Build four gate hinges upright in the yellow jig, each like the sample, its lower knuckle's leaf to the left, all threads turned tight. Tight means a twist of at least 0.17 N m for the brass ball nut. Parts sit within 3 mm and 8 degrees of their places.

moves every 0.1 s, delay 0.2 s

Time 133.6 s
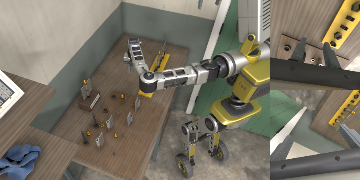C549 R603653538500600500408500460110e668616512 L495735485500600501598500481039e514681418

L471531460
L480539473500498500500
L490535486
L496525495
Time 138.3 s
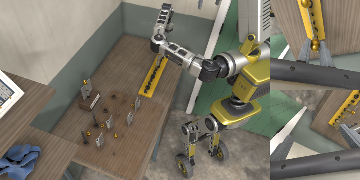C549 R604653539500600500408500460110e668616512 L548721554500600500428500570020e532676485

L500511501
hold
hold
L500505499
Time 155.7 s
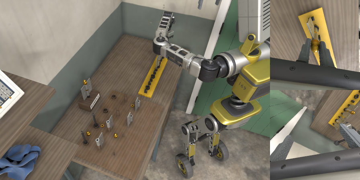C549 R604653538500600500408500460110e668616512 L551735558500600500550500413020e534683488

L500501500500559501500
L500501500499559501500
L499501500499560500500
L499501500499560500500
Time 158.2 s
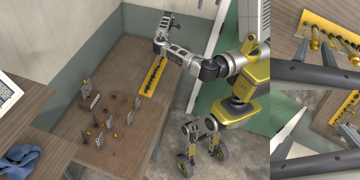C549 R603653539500600500408500460110e668616512 L551735558500600500492500400031e534683488

L500500500501441500500
L500500500500440500500
L500500500500440500500
L500500500500441500500
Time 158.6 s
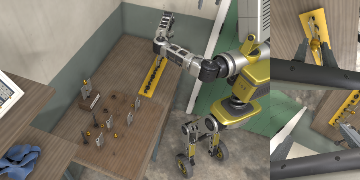C549 R603653538500600500408500460110e668616512 L551735558500600500572500430031e534682487

L500500500500441499500
L500500500500441499500
L500500500500441500500
L500500500500440500500
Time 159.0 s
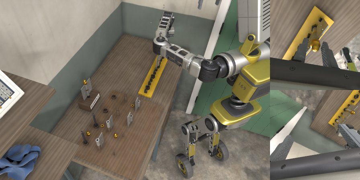C549 R603653538500600500408500460110e668616512 L551735558500600500599500512031e534683488

L500500500500440500500
L500500500500441500500
L500500500500441500500
L500500500500441500500
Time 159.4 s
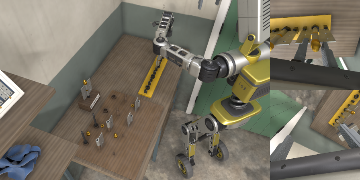C549 R603653538500600500408500460110e668616512 L551735558500600500553500585031e534683487

L500500500500441500500
L500500500500440500500
L500500500500440500500
L500500500500442500500
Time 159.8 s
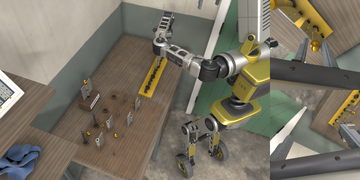C549 R603653539500600500408500460110e668616512 L551735558500600501469499595031e534684487

L500500500500461500500
L500500500500484499500
hold
hold
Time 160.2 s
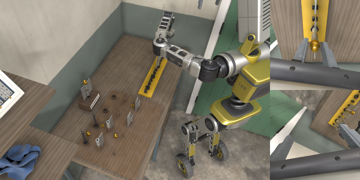C549 R603653539500600500408500460110e668616512 L551735558500600500416499554031e534685488

L500500500500500500469
hold
hold
hold
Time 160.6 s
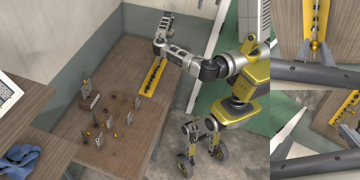C549 R603653539500600500408500460110e668616512 L551735558500600500415500553020e534685487

L500500500500510500500
L500500500500532500500
L500500500500551501500
L500500500500558501500
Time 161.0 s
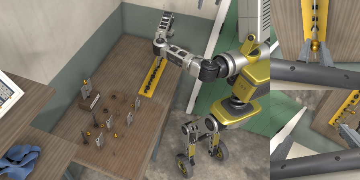C549 R603653539500600500408500460110e668616512 L551735558500600501422500563020e534685487

L500500500500559500500
L500500500499560500500
L500500500500560500500
L500500499500559501500
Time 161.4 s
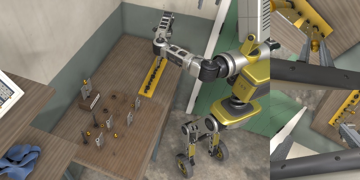C549 R603653539500600500408500460110e668616512 L551735558500600500508500600020e534684488

L500500499500559501500
L500500499499559500500
L500500499499560500500
L500500499500560501500
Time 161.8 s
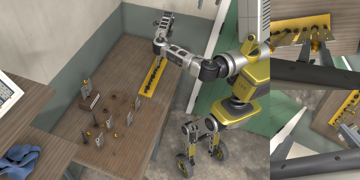C549 R603653539500600500408500460110e668616512 L551735558500600501575499566020e534684487

L500500500500559501500
L499500500500559500500
L499500500500560500500
L500500499500560500500
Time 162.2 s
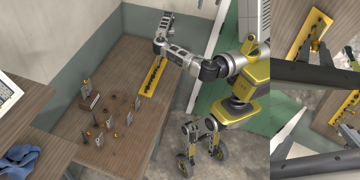C549 R603653538500600500408500460110e668616512 L551735558500600500599500484020e534683488

L500500500500559501500
L500500500500559501500
L500500500500559500500
L499500500500560500500
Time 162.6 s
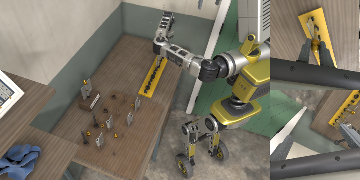C549 R603653539500600500408500460110e668616512 L551735558500600501550500413020e534683487

L500500500500560500500
L500500500500559501500
L500500500500559501500
L500500500499560500500
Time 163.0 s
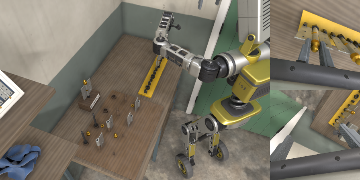C549 R603653538500600500408500460110e668616512 L551735558500600501464501407020e534683487

L500500500499560500500
L500500500500559501500
L500500499500550501500
L499500500500528500500
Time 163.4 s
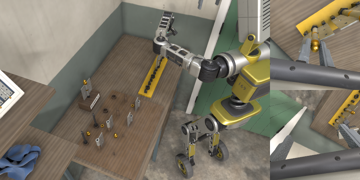C549 R603653539500600500408500460110e668616512 L551735558500600500405500469020e534682488

hold
L500500500
hold
L500500500500500501511
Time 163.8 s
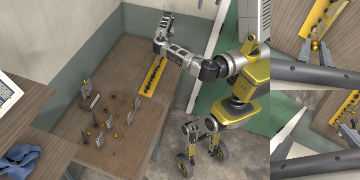C549 R603653539500600500408500460110e668616512 L551735558501600500400501504020e534682487

hold
hold
hold
L500500500500491499500
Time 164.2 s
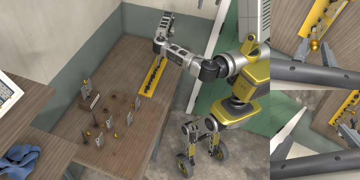C549 R603653539500600500408500460110e668616512 L551735558500600500400500504031e534682488

L500500500500470499500
L500501500500453500500
L500500500500446500500
L500500500500445500500
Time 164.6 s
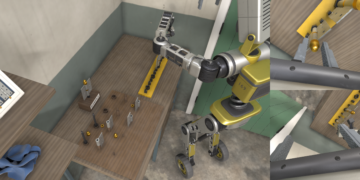C549 R603653539500600500408500460110e668616512 L551735558500600500403500475031e534682487

L500500500500444500500
L500500500500444500500
L500500500500445499500
L500500500500445499500e500497501
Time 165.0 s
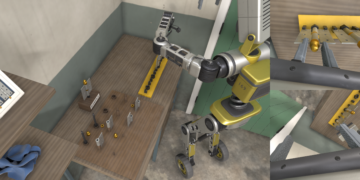C549 R603653539500600500408500460110e668616512 L551736558500600500453500412031e534683488

L500500500500444500500
L500500500500444500500
L500500500500445500500
L500500500500445500500
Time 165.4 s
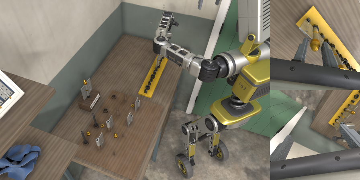C549 R603653538500600500408500460110e668616512 L551735558500600500533500406031e534682488

L500500500500445500500
L500500500500445500500
L500500500500444500500
L500500500500444500500
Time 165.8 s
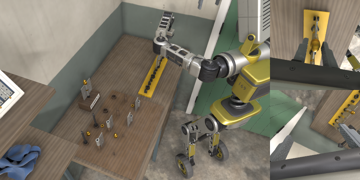C549 R603653539500600500408500460110e668616512 L551736558500600500592500460031e534682488

L500500500500445500500
L500500500500445500500
L500500500500445500500
L500500500500445500500
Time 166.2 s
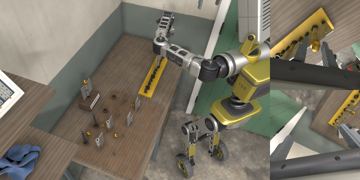C549 R603653539500600500408500460110e668616512 L551735558500600500591500540031e534683488

L500500500500445500500
L500500500500453500500
L500500500500474500500
L501500500500492500500
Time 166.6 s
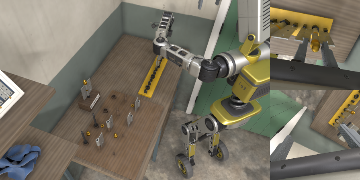C549 R603653539500600500408500460110e668616512 L551735558500600500534500594031e534683488

hold
L500500500
L500500500500500500469
hold
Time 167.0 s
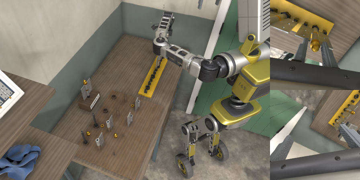C549 R603653539500600500408500460110e668616512 L551735558500600500520500598031e534684488

hold
hold
L500500500500509500500
L500500500500530500500
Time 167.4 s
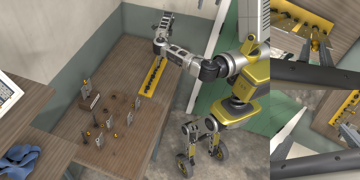C549 R603653539500600500408500460110e668616512 L551735558500600500520500598020e534684488

L500500500500548500500
L500500500500554500500
L500500500500555500500
L500500499500556500500
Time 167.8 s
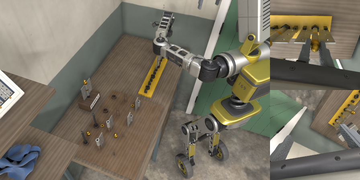C549 R603653539500600500408500460110e668616512 L551736558500600500564500577020e534683488

L500500499500556500500
L500500500499555500500
L500500500499555500500
L500500499500556500500
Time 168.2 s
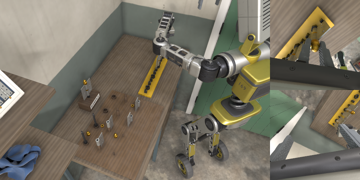C549 R603653539500600500408500460110e668616512 L551736558500600501600500504020e534683487

L500500499500556500500
L500500499499555500500
L500500500499555500500
L500500499500556500500
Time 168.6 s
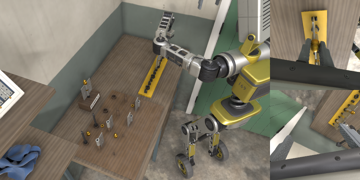C549 R603653539500600500408500460110e668616512 L551736558500600501571501429020e534683487

L500500499500550500500
L500500500500488500500
hold
hold
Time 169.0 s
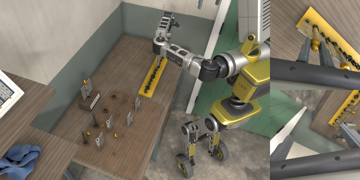C549 R603653538500600500408500460110e668616512 L551736558500600501512501401021e534683487

hold
hold
L500500501500521500500
L500500501500543500500
L500500500500553500500
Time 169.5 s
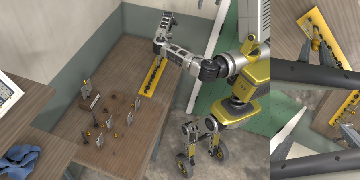C549 R603653538500600500408500460110e668616512 L551736558500600501537501407020e534683487

L500500500500550500500
L500500500500532500500
hold
hold
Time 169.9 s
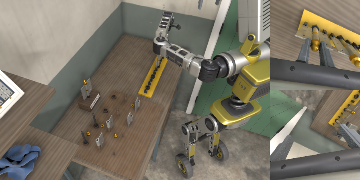C549 R603653539500600500408500460110e668616512 L551736558500600500471500404021e534682488

hold
L500500500500500500518
hold
hold
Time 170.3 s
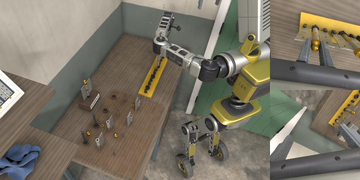C549 R603653539500600500408500460110e668616512 L551736558500600500461500408020e534682488

hold
hold
hold
L500500500500500500462
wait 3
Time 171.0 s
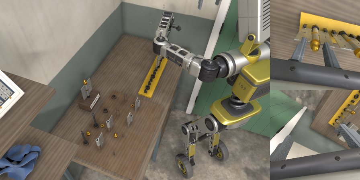C549 R603653539500600500408500460110e668616512 L551736558500600500461500408032e534682488

L500500500500512501500
L500500500500534501500
L500500500500549500500
L500500500500490500500
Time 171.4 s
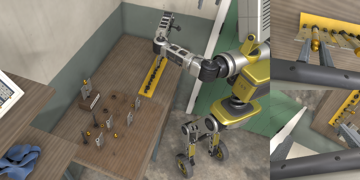C549 R603653539500600500408500460110e668616512 L551736558500600501455500411020e534682488

hold
hold
hold
hold
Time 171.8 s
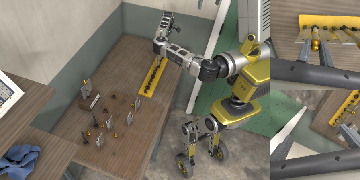C549 R603653539500600500408500460110e668616512 L551736558500600501448500415020e534682488

L500500500500519500500
L500500500500538500500
L500500500500547500500
L500500500500545500500
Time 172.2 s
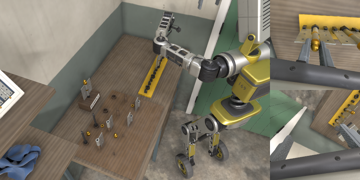C549 R603653539500600500408500460110e668616512 L551736558500600501441500419021e534682488

L500500500500529500500
hold
hold
hold
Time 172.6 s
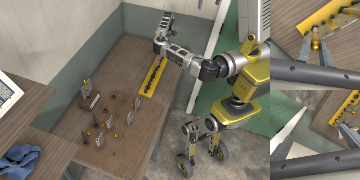C549 R603653539500600500408500460110e668616512 L551736558500600501406500466020e534682488

L500500500500500501518
hold
hold
hold
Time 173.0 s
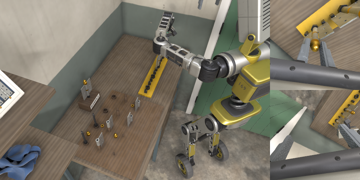C549 R603653539500600500408500460110e668616512 L551736558500600501406500466037e534682488

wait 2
L500482500
L499464497500498500504
L493462485500489500500
L485472471500478499500
